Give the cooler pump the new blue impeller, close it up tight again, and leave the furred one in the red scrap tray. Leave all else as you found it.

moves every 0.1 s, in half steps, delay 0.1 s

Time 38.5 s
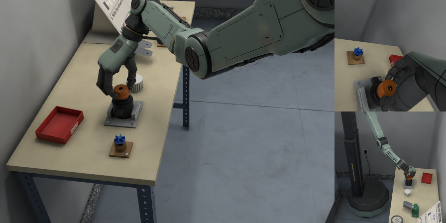C542 R457678479500600500417500444038t519526649i530584650m508584650r487551568e520614425

R498460500500514500500
R480454509500524500500
R459456520498532500500
R445476526498534500500
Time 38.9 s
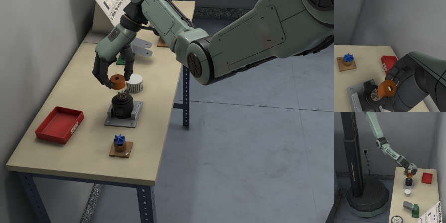C542 R454669481500600500410500456038t518527648i530584650m508584650r487551568e521616423

R435496531500534500500t502523494
R435516531502536500500
R439528529502536500500
R447542524502536502500
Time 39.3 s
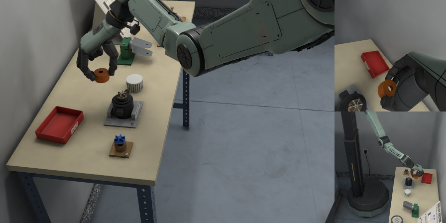C542 R440669487501600499402501482038t518527648i530584650m508584650r487551568e515611425

R453552522502536502500
R463564518502536502500
R473570513502534502500
R484574509502534500500
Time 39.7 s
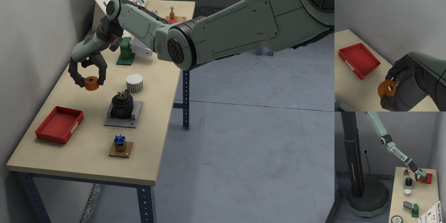C542 R431681492500600499400500509038t518527648i530584650m508584650r487551568e510608425

R490570504504536500500
R496558500504534502500
R500544498502528502500
R500530498502518500500
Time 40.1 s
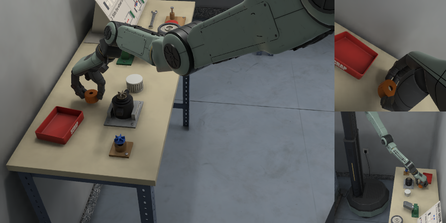C542 R429696493500600499407500536038t518527648i530584650m508584650r487551568e508610422

R502522498502508500500t503523494
R502512500
hold
hold
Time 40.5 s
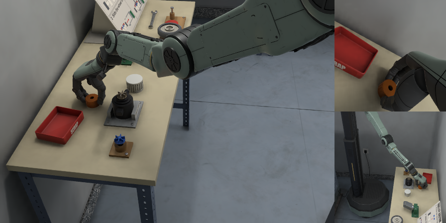C542 R429698493500600500408500540038t519527648i530584650m508584650r487551568e508610421

hold
Rt502512498i499494499m500494498
Rt500500501i500499500m500499500
Rt500499500i500501500m500501500
hold
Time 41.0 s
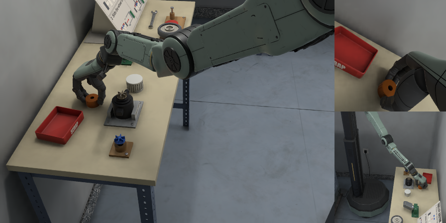C542 R429698493500600500408500540040t519525649i530584650m508585650r487551568e508610421

Rt500500499i500501500m500501500
R500498500500502500500i500501500m500501500
R498480500500506500500t500496500i500505500m500506500r500500501
R498458500500510500500t500492500i500509500m500510500r500498506
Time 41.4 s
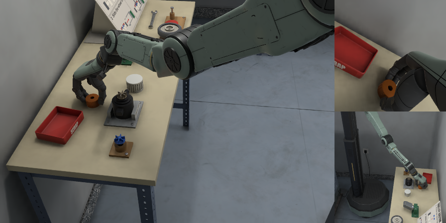C542 R429698493500600500409500541043t519524648i531586650m508587650r487551568e508612420

R504444498500510500500t501490500i500511500m500511500r500499506
R508436496500510500500t501490500i500511500m500510500r500499507
R510430494500510500500t501493500i500508500m500507499r500499506
R520430489498510498500i500505500r500499505
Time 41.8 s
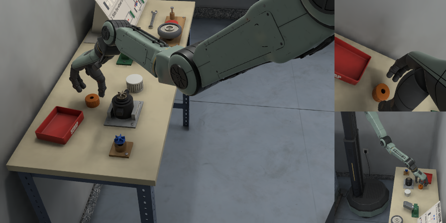C542 R430687492500600501412499547065t519514648i531598650m508598650r487550574e512618415

R531436485498510498500m500502500r500499503
R543442480500510500500
R559454471500510500500r500500501
R571472465498510498500
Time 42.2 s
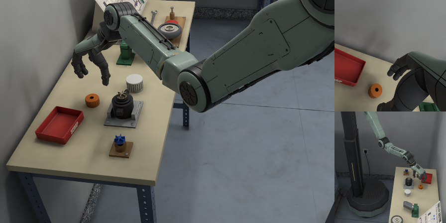C542 R436672489499600501416499554073t520510648i531602650m508603650r487548579e517625409

R576496463498510498500
R573518465498512498500
R555534474498512498500
R533534485498510498500
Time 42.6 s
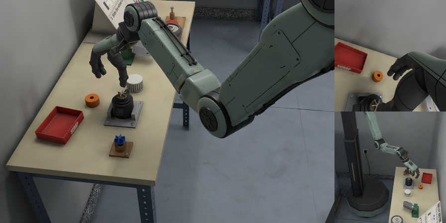C542 R454671481500600500422499562073t520510648i531602650m508603650r487549580e529636396

R516522493
R504506500500502500500
hold
hold
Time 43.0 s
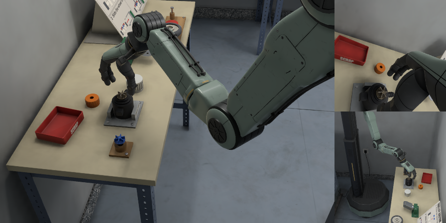C542 R457675479500600500424500565073t520510648i531603650m508603650r487549580e531637395

R500510498500512500500t500503500i500497500m500497500
R498520498500526500500t500507500i500494500m500494500
R498526498500532498500t500510500i500491500m500491500
R500526500502532500500t500511500i500490500m500490500
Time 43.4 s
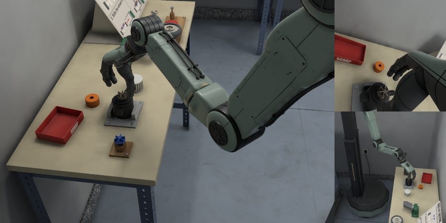C542 R457677479500600500433500574065t520514648i531598650m508599650r487549580e530638392

R500522500502530500500t500511500i500489500m500489500
R500516500500528500500t500509500i500489500m500489500
R500506500500518500500t500509500i500489500m500489500
Rt500509500i500489500m500489500
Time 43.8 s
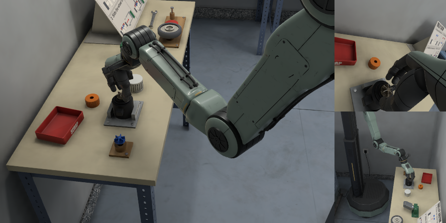C542 R457682479500600500451500587039t520527648i531585650m508585650r487549580e530639390

Rt500509500i500489500m500489500
Rt500510500i500495500m500494500
Rt500503499m500498499
Rt501516495i499493497m500493496r500500497
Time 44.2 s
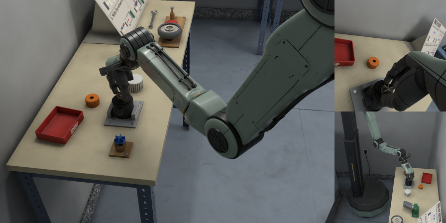C542 R457682479500600500452500588024t520532650i531576651m508576651r487549580e530639390

R500490500t502526490i498487495m499487493r500500496
R500474500t503530489i497485494m499485493
R500460500t503530490i497484495m499484494r500500497
R494454496500498500500t502530490r500500497
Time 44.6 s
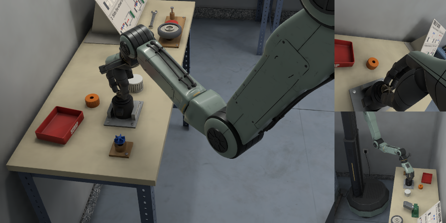C542 R457678479500600500452500588021t520534648i531575650m507575649r487549576e529638390

R457466484500492500500m500485494r500500497
R419484470500486500500r500501497
R400498464500482498500r500501497
R400504462500482498500
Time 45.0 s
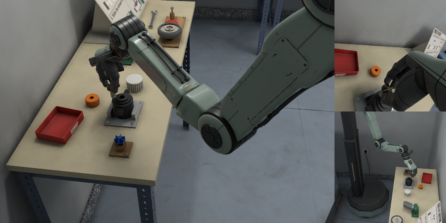C542 R445672475500600500445500584021t520534648i531575650m508575650r487549572e522635392

R400508462500482500500r500501497
R402514462498482502500
R404522462498482502500
R410528466500482502500r500501498
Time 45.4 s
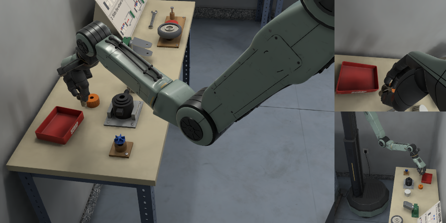C542 R423675466501600500434501575021t520534648i531575650m508575650r487551569e511630394

R429534473500482502500
R451534480500482502500
R478520491
R494504498
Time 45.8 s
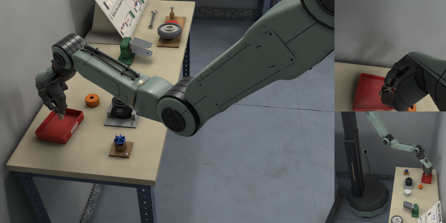C542 R410681461501600500426501567021t520534648i531575650m508575650r487551567e505626395

hold
R502500500500500502500
R502506500
R500526500
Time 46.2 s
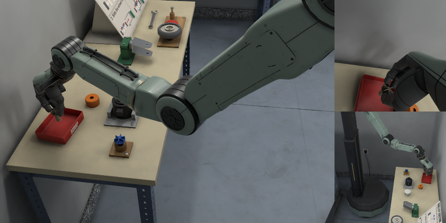C542 R409682461500600500425500566021t520534648i531575650m508575650r487551567e505626395

R500544500
R500544500
R500532500
R500516500
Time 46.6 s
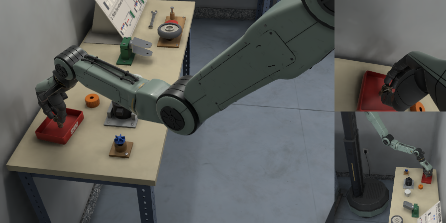C542 R409689461500600500425500566021t520534648i531575650m508575650r487551567e505626395

hold
hold
Rt500523492i498488496m500489495
R500502500t500508498i499496499m500496499
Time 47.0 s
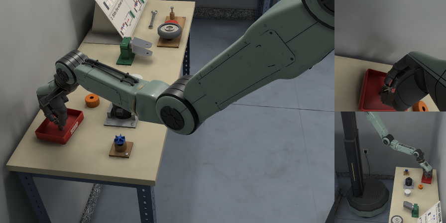C542 R409691461500600500425500566021t520534648i531575650m508575650r487551567e504625395

Rt500499500i500501500m500501500
hold
Ri500501500m500501500
R500498500500498500500t500500499i500501500m500501500
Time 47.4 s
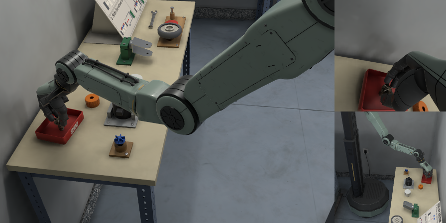C542 R409691461500600500425500566025t520531649i531576650m508576650r487551567e504625395

R500480500500496500500t500498500i500503500m500503500
R504462498500494500500t500494500i500508500m500508500r500499504
R529460487500494500500t500491500i500511499m500511499r500498506
R557472475500494500500t500490501i500511500m500511500r500499506
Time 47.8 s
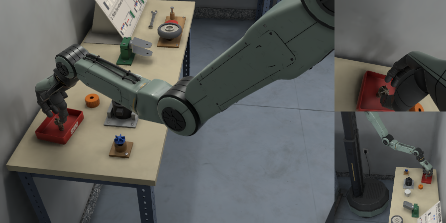C542 R410686461500600500423500563035t520528648i531582650m508582650r487551569e505626395

R577482467500492500500t499490500i500511500m500511500r500499507
R590488462500492500500t499490500i500510500m500510500r500499506
R598494458498492498500t500489500i500511500m500511500r500499505
R602498457498492498500i500508500m500508500
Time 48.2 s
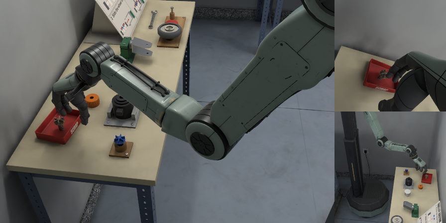C542 R427682453499600501419499559061t519515649i531596650m508596650r487549578e520636387

R602500457498492498500t500496500
R602504455498492498500r500500501
R592506460500490498500
R577508469500490498500
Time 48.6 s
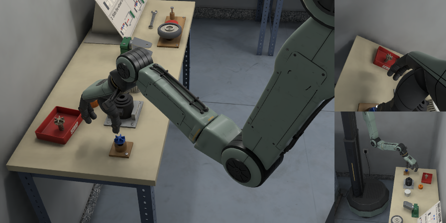C542 R450682443499600500416499554073t519510649i531602650m508602650r487549579e537644375

R551508478498494498500
R524506489
hold
hold
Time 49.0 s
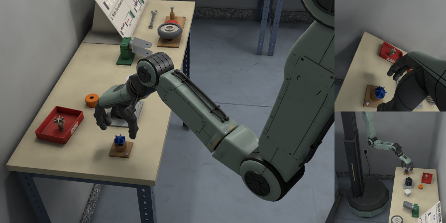C542 R459683440500600500414500550073t519510649i531602650m508602650r487549580e546646369

hold
R498510498500490500500t500504500i500497500m500497500
R498520494500482500500t500507500i500493500m500493500
R498526494500480500500t500510500i500490500m500490500
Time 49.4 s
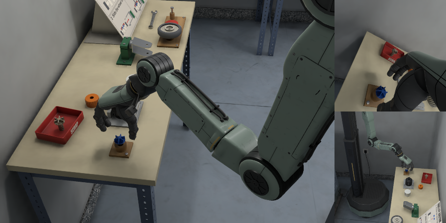C542 R458685439500600500411500546070t519511649i531601650m508601650r487549580e546646369

R498526498500480500500t500511500i500489500m500489500
R500520500500482500500t500510500i500489500m500489500
R500512500500482500500t500510500i500489500m500489500
R500506500t500509500i500489500m500489500
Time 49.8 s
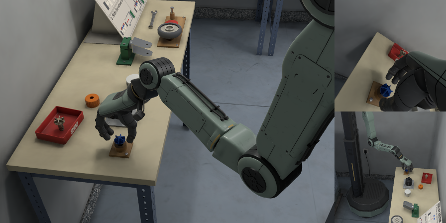C542 R458690439500600500405500532044t520524649i531587650m508587650r487549580e545645370

Rt500510500i500489500m500489500
R500500500500500500500t500510500i500489500m500489500
R500498498t500511500i500494500m500494500
R500488498t500504499i499498499m500499499
